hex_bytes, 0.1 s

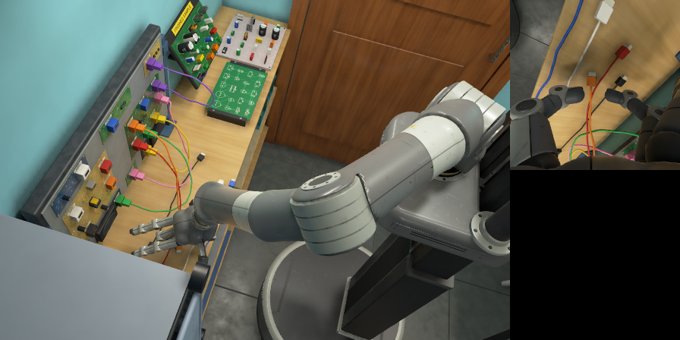R -81 1094 482, -33 94 6, -92 -31 -23, 30, tips 0 -28 158, 30 124 157, 0 25 160, -30 125 157. Base. Camera 1946, 10 83 56, 99 -11 0

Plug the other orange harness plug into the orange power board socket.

7EB7F184682682A827CCE800800800800800800800800800800800800800800800
